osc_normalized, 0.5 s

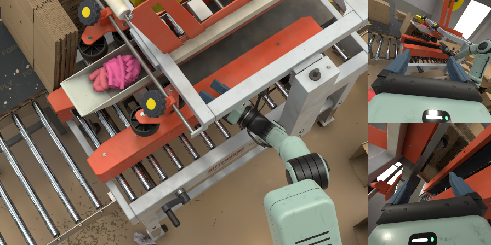R 275 -560 899, 90 -42 9, -25 -68 -69, 94. L 256 86 1047, 33 -94 -7, -91 -34 22, 94. Camera 164 101 2480, 10 -33 -94, -98 -19 -3

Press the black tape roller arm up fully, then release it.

[0.110, -0.188, 0.046, -0.071, -0.158, 0.072, -1.00, 0.000, 0.000, 0.000, 0.000, 0.000, 0.000, -1.00]
